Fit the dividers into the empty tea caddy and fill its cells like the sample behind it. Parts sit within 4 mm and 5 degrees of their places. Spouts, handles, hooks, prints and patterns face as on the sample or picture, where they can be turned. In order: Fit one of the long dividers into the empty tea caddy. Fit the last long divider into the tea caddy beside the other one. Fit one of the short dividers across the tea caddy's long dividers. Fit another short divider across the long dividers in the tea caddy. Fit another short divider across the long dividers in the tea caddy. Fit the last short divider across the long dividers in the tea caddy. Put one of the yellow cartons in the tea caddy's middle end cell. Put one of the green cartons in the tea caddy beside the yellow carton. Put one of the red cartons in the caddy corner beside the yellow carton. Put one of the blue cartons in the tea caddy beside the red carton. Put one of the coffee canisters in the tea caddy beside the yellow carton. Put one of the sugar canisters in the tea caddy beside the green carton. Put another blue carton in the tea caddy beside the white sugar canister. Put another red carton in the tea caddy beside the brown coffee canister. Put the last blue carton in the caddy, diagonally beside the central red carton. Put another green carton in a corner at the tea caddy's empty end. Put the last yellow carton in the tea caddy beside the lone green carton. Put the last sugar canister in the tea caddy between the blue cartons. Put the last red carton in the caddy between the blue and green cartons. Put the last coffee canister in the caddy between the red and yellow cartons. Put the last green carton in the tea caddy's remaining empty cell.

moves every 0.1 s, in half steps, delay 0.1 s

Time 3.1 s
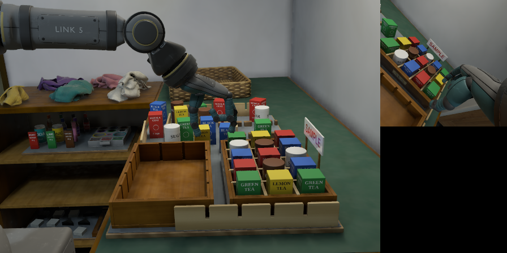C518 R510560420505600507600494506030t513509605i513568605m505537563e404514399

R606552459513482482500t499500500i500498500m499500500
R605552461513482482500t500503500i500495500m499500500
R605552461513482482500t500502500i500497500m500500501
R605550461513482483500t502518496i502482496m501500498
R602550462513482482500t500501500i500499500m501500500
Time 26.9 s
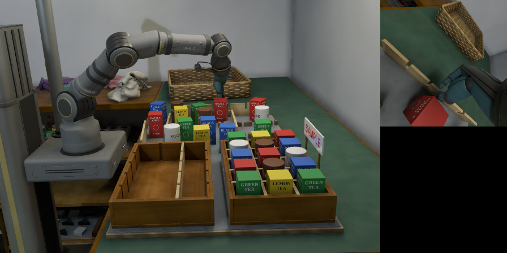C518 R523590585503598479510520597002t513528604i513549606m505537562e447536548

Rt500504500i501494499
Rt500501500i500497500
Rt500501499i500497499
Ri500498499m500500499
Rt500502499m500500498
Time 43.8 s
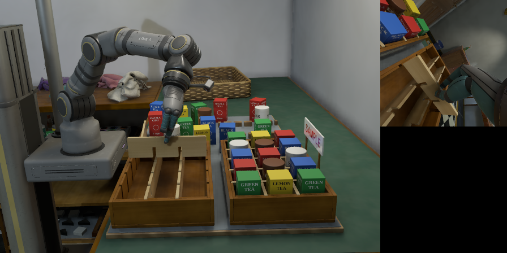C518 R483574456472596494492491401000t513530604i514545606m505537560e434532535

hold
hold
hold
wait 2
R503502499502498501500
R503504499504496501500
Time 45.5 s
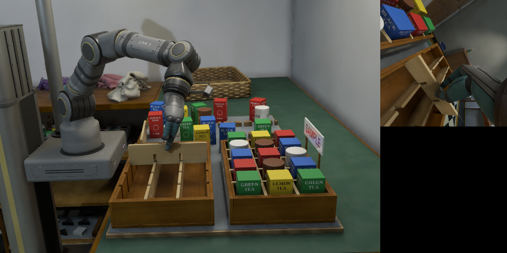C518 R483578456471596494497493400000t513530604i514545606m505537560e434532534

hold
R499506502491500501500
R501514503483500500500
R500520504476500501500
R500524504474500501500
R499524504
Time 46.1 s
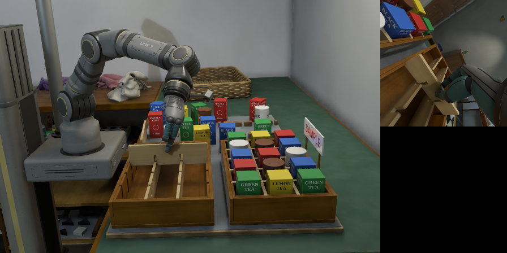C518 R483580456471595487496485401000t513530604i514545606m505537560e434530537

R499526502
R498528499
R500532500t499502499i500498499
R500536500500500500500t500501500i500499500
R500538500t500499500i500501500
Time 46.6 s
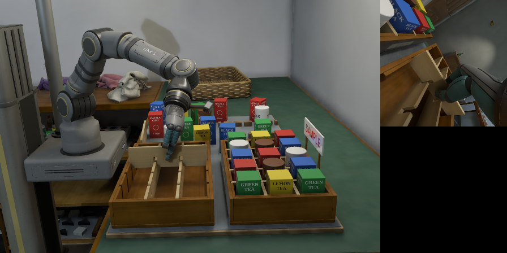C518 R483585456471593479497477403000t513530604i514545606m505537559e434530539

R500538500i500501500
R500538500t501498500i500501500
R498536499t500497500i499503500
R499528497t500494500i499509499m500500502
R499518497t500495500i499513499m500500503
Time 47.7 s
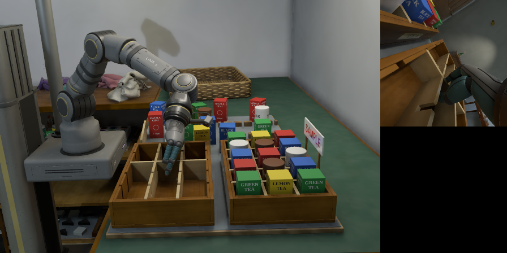C518 R483594456471593479497477403007t513525604i513554605m505537559e436531538

R504490501m500501506
R503490497m500500506
R502492488m500500505
R501496481m500500502
R500498478m500500499
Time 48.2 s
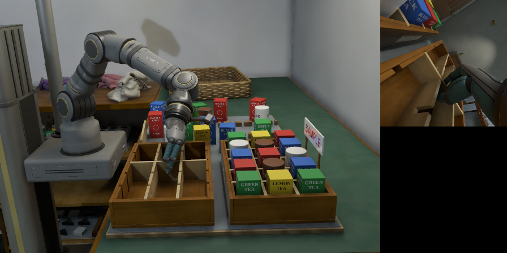C518 R483592455471593479497477403007t513525604i513553605m505537566e436531538

R499498480
R498498482
R499494491t500502500m500500498
R500490500t500503500
Rm500500498
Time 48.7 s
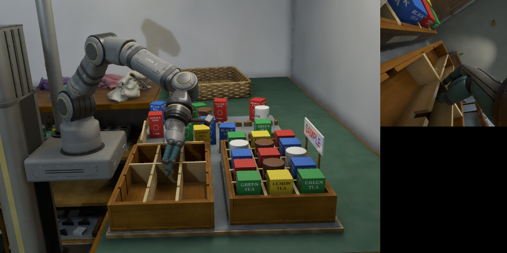C518 R483592452471593479497478403009t512524605i513553605m505537564e436533536

hold
Rt500502499
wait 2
R501498496
R502498490
R501500487
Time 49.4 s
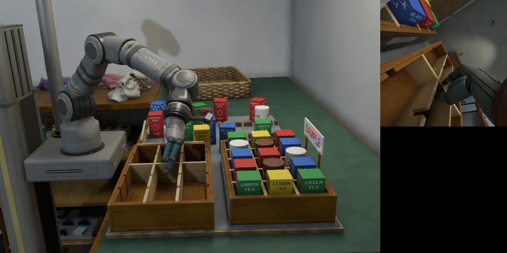C518 R483591452471593479497477403006t513526604i513553605m505537563e436532536

R499500487e498506489
R498496493t501502500e495502492
R500492500
hold
hold
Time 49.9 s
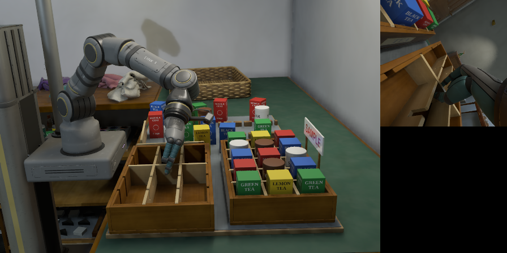C518 R483590450471593479497478403006t513526604i513553605m505537563e436533534

Rt499500500
hold
Rt500499500
R500498500t500499500
R499486502
R499474508
R500460528504500500500t501506499i501495499m500499499
R500456551507502498500t500501500i500499500m500499500
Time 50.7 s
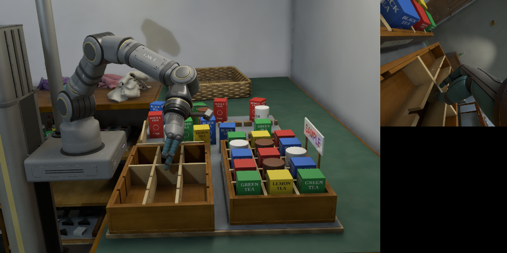C518 R483587451471593479497477403006t513526604i513553605m505537563e435532535

R499464581513502499500t501507498i501493498m500500499
R499478604515504499500t500498500i500501500m499500500
R499490620519504501500
R499496626520504499500t499497501
R498502621520504499500i499502501
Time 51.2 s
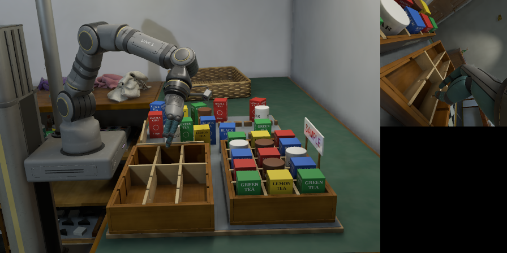C518 R483582471472595489495487401003t513528604i514550605m505537562e431525543

R498508611518504498500
R498516583515502501500
R499520553
R499514525
R500508511503502499500
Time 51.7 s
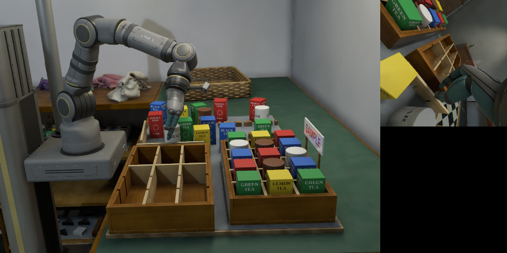C518 R483584490472596499493497400004t513527604i513552605m505537562e426521550

R501502503
hold
hold
hold
R501512498
R501524498
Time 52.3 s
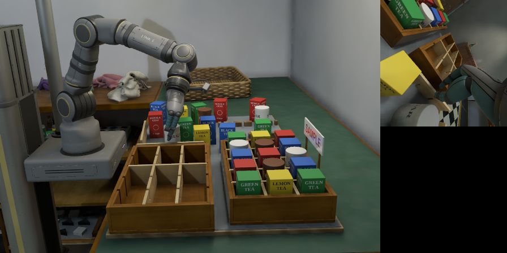C518 R483585491473596500492498400004t513527604i513552605m505537562e426521551

R501532498
R501532498
R501522498
hold
R500504500
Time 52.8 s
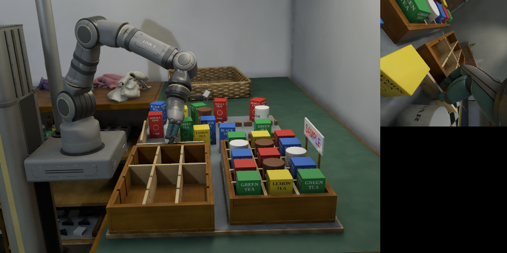C518 R483590491473596500492498400004t513527604i513552605m505537562e428521550

Rt500503500i500497500m501500500
Rt500505500i501495500
Ri501494500
Rt500504500i501494500
hold
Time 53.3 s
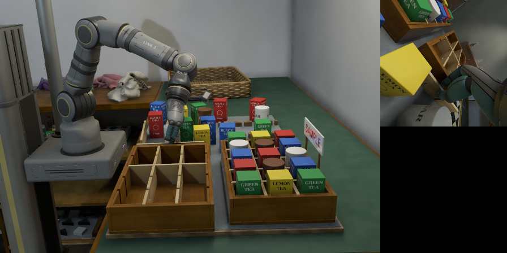C518 R483591491473596500492498400000t513531604i514548606m505537562e428521550

Rt500502499i500498499m500500499
hold
Rm500500498
hold
hold
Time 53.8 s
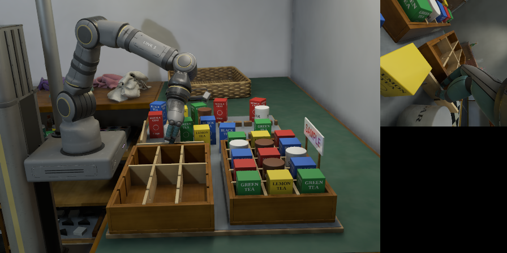C518 R483591491473596500492498400000t513531604i513547606m506537561e428521550

hold
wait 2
R503488499
R503472499
R501446496
R500426489
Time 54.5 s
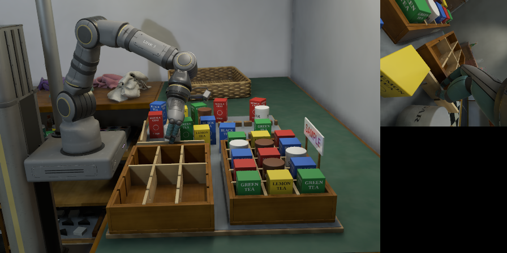C518 R483589491473596500492498400000t513531604i513547606m506537560e427521550

R501416468497500501500
R502418445
R504434418493500502500e515518465
R503454403493500502500
R503480403491500501500
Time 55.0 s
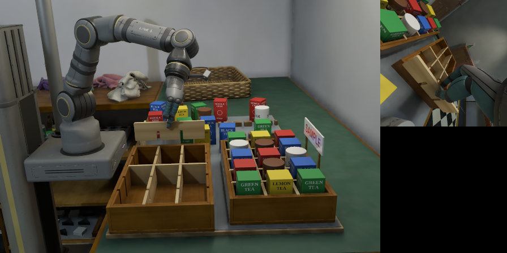C518 R483573483472596499492496400000t513531604i513547606m506537560e427522548

R502502415
R501518442494500500500
R500526468
R500520489
hold
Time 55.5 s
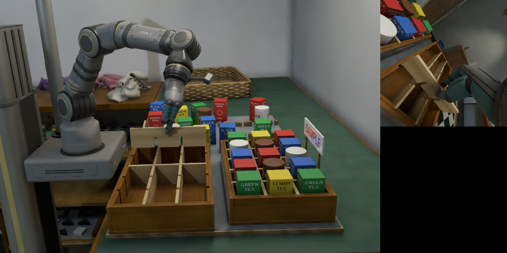C518 R483573466472596495492492401000t513531604i513547606m506537560e432527541

hold
hold
R501506498503500499500
R501510498
R501514498503500499500
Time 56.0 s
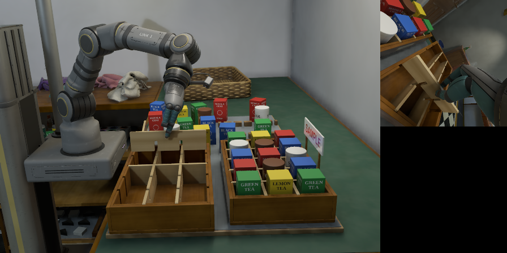C518 R483575466472596494492492401000t513531604i513547606m506537560e432527541

R500514500503500499500
R500516500
R500516500
R500512500
hold
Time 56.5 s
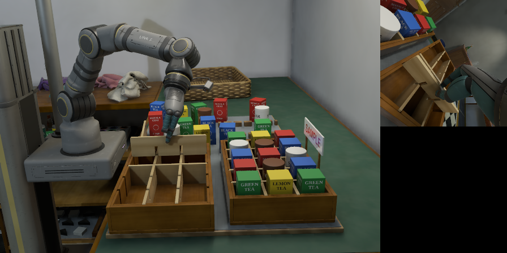C518 R483578466473596496492494401000t512531604i513547606m506537560e432527540

hold
hold
R502506501489500500500
R501512503480500501500
R500518504472500500500
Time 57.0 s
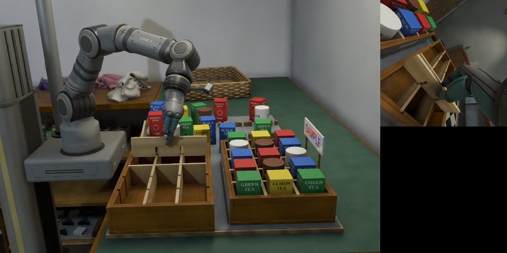C518 R483579466473596493492491401000t512531604i513547606m506537560e432527540

R500518504472500500500
R500520504
R499524502491500501500
R498528499
R499534497t501501500
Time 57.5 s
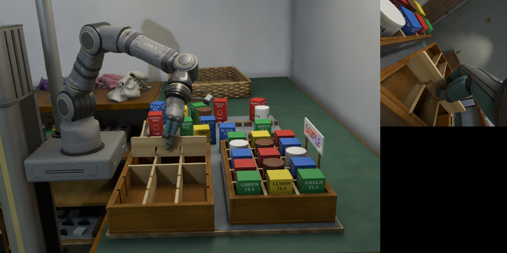C518 R483583466472594479492476403000t512531604i513547606m506537559e432526544

R499542497t500501500i500499500
R499548497t500499500i500501500m500500502
R501548498i500502500
R500548500t500498500i500503500m500500502
R499542497t500498500i500503500
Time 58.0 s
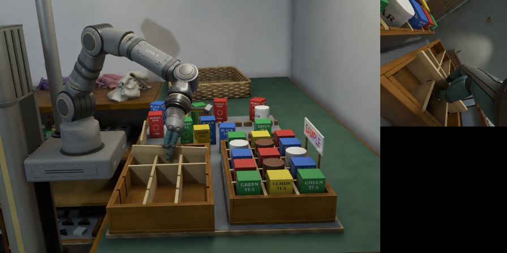C518 R483590466472594479492476403000t512529604i514548606m506537557e433527543

R499538497t500496500i499504500m500500502
R497522497500500500500t500498500m500500502
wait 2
Ri500501500
Rm500499504
hold
R500508500m500499505
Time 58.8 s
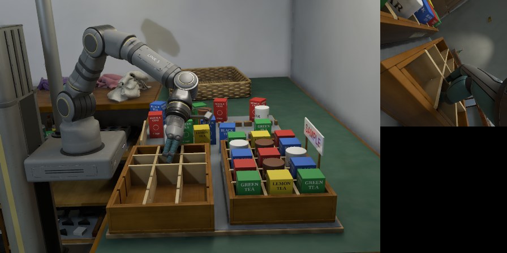C518 R483594466473594479492476403006t512527604i513552606m506538557e434528542

R502496501
R504484501m499499506
R502484501m499499505e490498492
Re487498484
R500490500t501499500i500501500m500500499
R498468506502494501500m500500499e478488496
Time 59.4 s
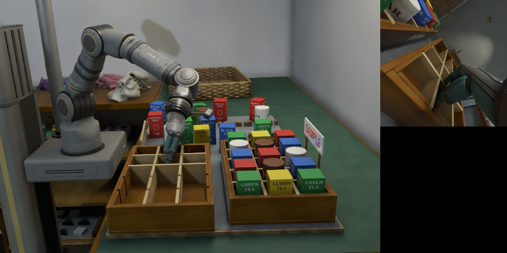C518 R483592466472594479492476403005t512527604i513553606m505536564e433527542

R496440516504488501500
R489432530506476502500t500499500m500501500
R484446543507466503500
R479468550509458504500
R477486553510456506500
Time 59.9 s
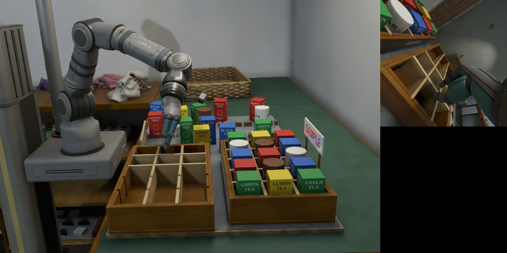C518 R482583469473594479501478402007t513525604i513553606m505536563e425522545

R477496555510456506500
R479502556510454506500
R479502556511454504500
R477502555511454504500
R477502555510454506500
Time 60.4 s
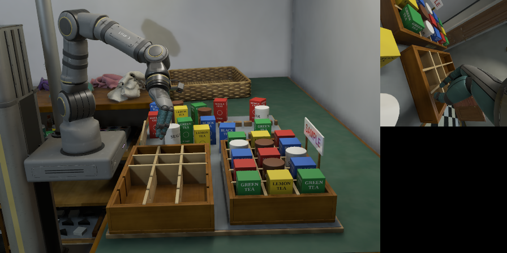C518 R477580482478595477537487408007t513525604i513554606m505537563e413515558

R477502553509454505500
R479504554509454505500
R479504554509454505500
R479504556509454505500
R479502554509454505500
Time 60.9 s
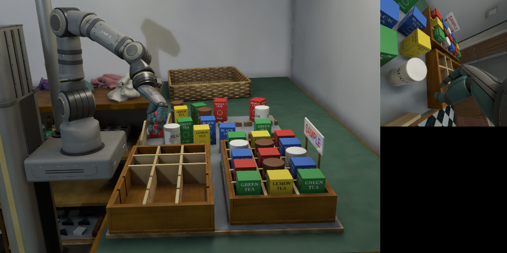C518 R472581494482596477567494426007t513525604i513554606m505537563e402514570

R479502556507454505500
R477504555506452507500
R477504555506452507500
R477504553506452507500
R479504554506454507500
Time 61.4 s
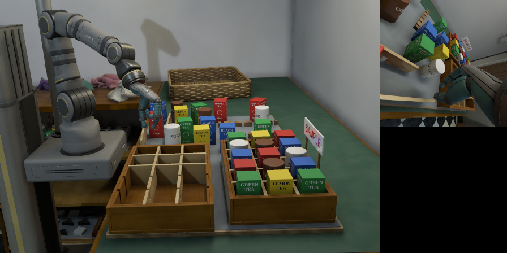C518 R467582507487596476588500453007t513525604i513554606m505537563e391516576

R479504554505454508500
R480506552503454508500
R481510550504456506500
R485512539502466505500
R489514528503476503500
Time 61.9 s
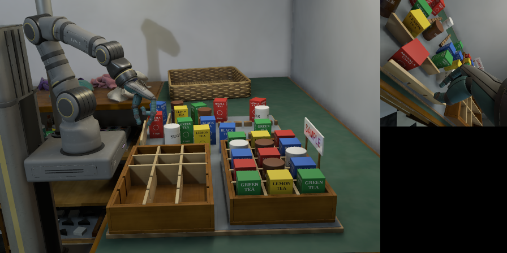C518 R463583518491596475599506486007t513525604i513554606m505537563e378519575

R494510515501486503500
hold
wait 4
R503500499
R503500497
hold
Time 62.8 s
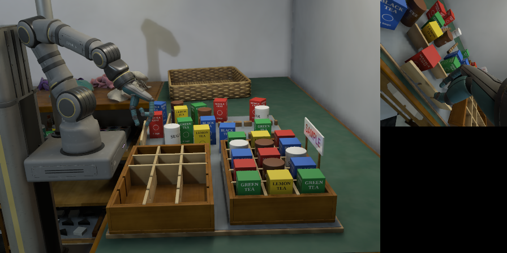C518 R461585522492596475600507497007t513525604i513554606m505537563e375520574

hold
hold
R500512500
R500524500t500503500i500496500
R500534500t500505500i500494500
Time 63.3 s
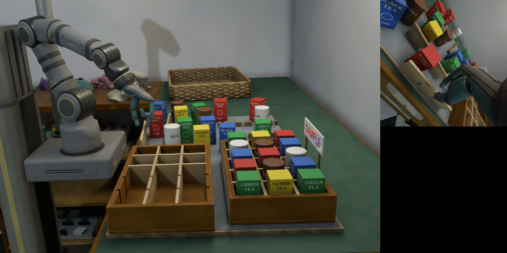C518 R461586522492596475600507497007t513525604i513554606m505537563e375520574

R500534500
R502524501t500505500i501494500
Rt500504500i501494500
Rt500504500i501494499
Rt500502499i500496498m500500499
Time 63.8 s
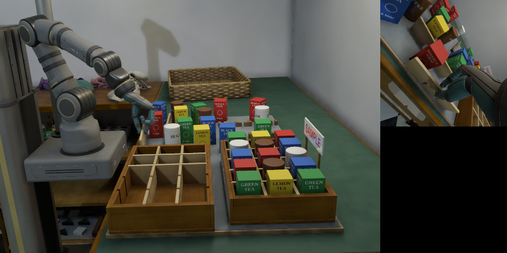C518 R461591522492596475600507497000t513530605i514547606m505537563e377520573

Ri500497499m500500498
Ri500498499
hold
hold
hold
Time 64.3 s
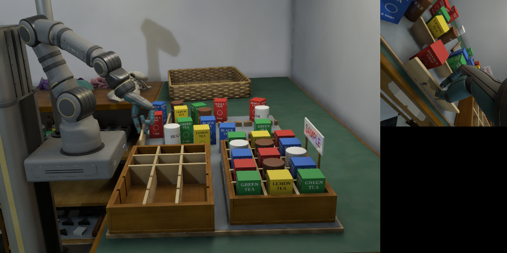C518 R461591522492596475600507497000t513530604i514546606m505537561e377520573

R503490499
R501476498
R501450498e495504518
R501426498e498504527
R503410499
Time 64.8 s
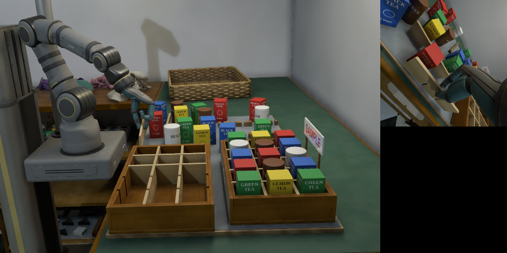C518 R461586522492596475600507497000t513530604i514546606m505537561e376520574

R502408501
R502426501
R503448499
R503474499
R503488499
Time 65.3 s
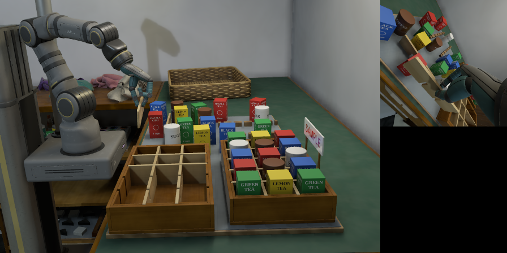C518 R461570522492596475600507497000t513530604i514546606m505537561e375521577

hold
hold
hold
hold
Re508498512
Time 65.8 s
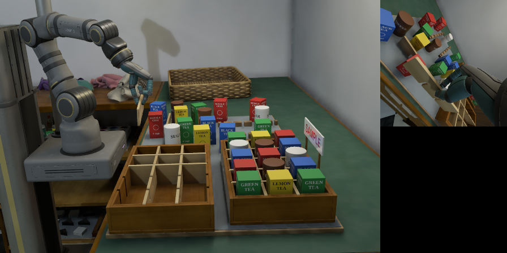C518 R461569522492596475600507497000t513530604i514546606m505537561e375521577

Re516498521
hold
hold
R501500498e507498509
Re506498507
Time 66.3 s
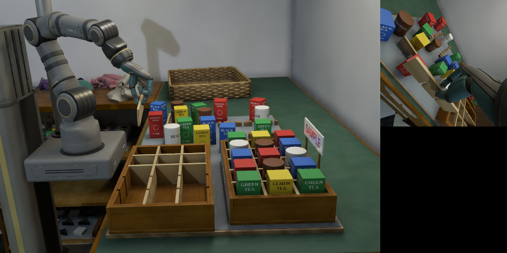C518 R461569522492596475600507497000t513530604i514546606m505537561e377520580

hold
hold
hold
B500493500
B500481500
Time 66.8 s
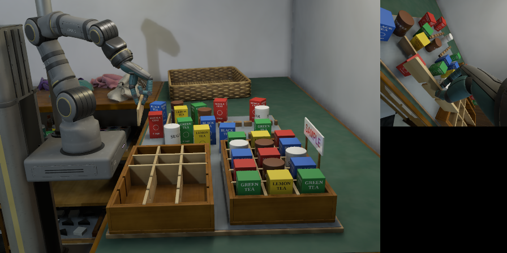C518 R461569522492596475600507497000t513530604i514546606m505537561e378520581

B500466500
B501454500
B501445500
B501439500
B501438501
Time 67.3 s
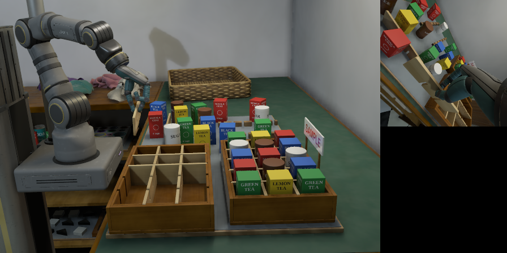C518 R461569500492596475600507497000t513530604i514546606m505537561e378520562

B501442501
B500450500
B500460500
B500473500
B500488500
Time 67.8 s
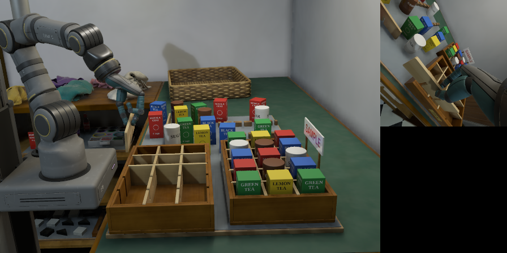C518 R460569473492596475600507497000t513530604i514546606m505537561e377520534

hold
hold
R503500497500506500500 B500499500
R506500490501512498500
R514502480501522496500
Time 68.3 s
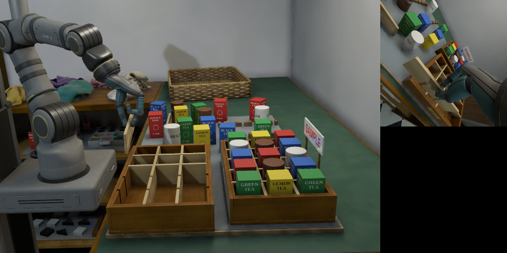C518 R460569472492596475600507495000t513530604i514546606m505537561e377520530

R518502475501532496500
R522504470501540496500
R524504466500546494500
R524504464500546494500
R524502464500548496500
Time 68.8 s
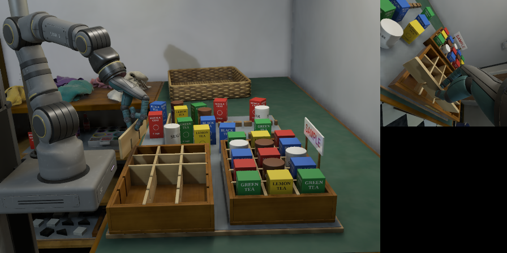C518 R464570466489597478596504473000t513530604i514546606m505537561e383518531

R524502464500548496500
R526502465498548495500
R525502462498546495500
R524504464498546495500
R524504464499548497500
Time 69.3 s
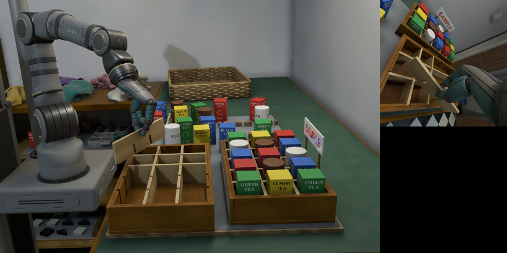C518 R469570458485597482579501438000t513530604i514546606m505537561e393516530

R524504464497548497500
R524504464497548497500
R524504464497548497500
R524502464496548499500
R524502464496548499500
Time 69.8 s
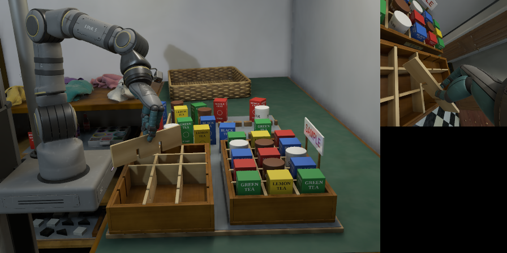C518 R474571451481597487552498415000t513530604i514546606m505537561e402514524

R524502464496548499500
R524504464494548500500
R524504464494546500500
R524506464494546500500
R524508466494546500500
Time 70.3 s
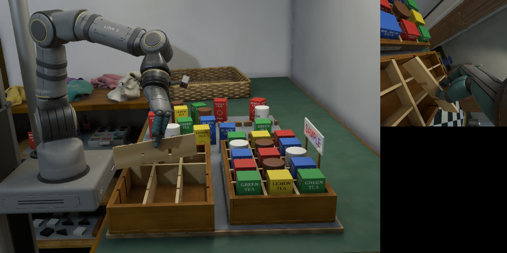C518 R478572443478597491519495402000t513530604i514546606m505537561e411515508

R523510468495542502500
R518512475495534502500
R512512481497524501500
hold
R503504497
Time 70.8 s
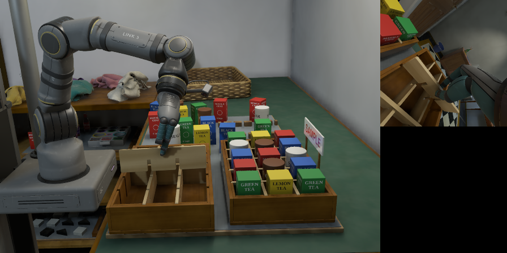C518 R482574437475597494493492401000t513530604i514546606m505537561e420520495

hold
hold
R501504498504500501500
R502506494508502501500
R503508493512504502500
